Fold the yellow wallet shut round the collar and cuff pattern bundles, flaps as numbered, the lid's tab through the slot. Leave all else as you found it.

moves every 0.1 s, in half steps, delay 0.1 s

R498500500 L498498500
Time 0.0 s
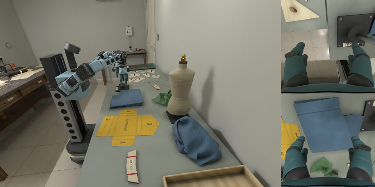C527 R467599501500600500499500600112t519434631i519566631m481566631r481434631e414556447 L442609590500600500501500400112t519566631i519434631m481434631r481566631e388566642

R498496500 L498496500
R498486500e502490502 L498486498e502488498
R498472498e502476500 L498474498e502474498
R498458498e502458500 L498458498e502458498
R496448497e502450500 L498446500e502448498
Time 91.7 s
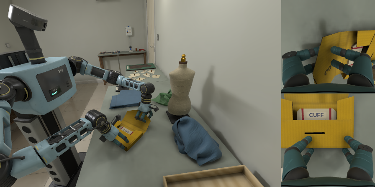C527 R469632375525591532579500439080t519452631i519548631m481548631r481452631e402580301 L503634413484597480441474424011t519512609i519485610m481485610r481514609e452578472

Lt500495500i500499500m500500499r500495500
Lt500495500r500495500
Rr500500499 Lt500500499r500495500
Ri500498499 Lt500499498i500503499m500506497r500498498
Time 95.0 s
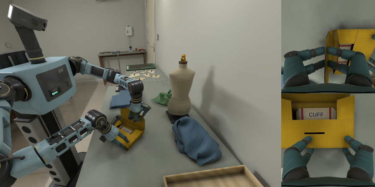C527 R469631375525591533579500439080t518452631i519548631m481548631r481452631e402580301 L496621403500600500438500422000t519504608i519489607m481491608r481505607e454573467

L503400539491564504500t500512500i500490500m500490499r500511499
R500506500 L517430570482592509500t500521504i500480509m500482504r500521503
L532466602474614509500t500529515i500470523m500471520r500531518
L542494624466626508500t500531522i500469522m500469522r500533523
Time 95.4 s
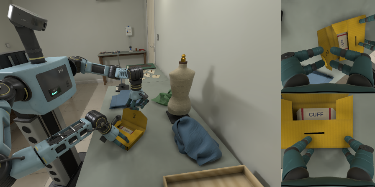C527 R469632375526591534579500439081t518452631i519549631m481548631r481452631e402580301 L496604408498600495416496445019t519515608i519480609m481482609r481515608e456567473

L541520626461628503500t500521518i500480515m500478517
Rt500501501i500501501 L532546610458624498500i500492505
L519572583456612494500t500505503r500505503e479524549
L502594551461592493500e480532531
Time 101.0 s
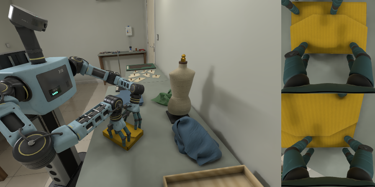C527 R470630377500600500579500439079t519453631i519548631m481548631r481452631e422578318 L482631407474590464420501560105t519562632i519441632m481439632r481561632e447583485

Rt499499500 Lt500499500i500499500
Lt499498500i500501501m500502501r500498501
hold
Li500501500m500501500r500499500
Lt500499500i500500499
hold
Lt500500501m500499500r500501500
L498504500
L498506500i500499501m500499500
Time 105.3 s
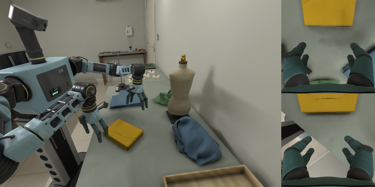C527 R448606363500600500579500439081t518452631i519548631m481548631r481452631e409567299 L494606423490599487420500560110t518563631i519437631m481437631r481563631e453568488

hold
R496500501 L496498501
hold
hold
hold
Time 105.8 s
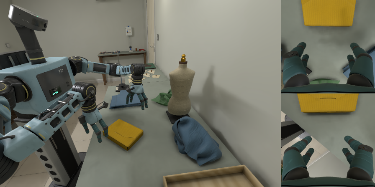C527 R448606363500600500579500439081t518452631i519548631m481548631r481452631e409567299 L494606423490599487420500560110t518563631i519437631m481437631r481563631e453568489

R498498500
hold
hold
hold
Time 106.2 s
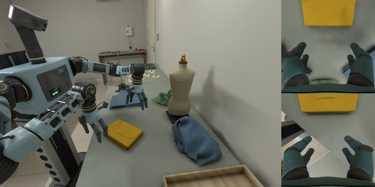C527 R448606363500600500579500439081t518452631i519548631m481548631r481452631e409567299 L494606423490599487420500560110t518563631i519437631m481437631r481563631e453568489

hold
hold
hold
hold
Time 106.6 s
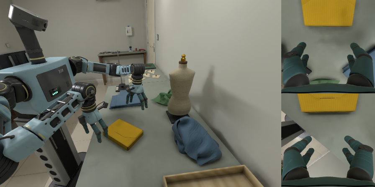C527 R448606363500600500579500439081t518452631i519548631m481548631r481452631e409567299 L494606423490599487420500560110t518563631i519437631m481437631r481563631e453568489

done
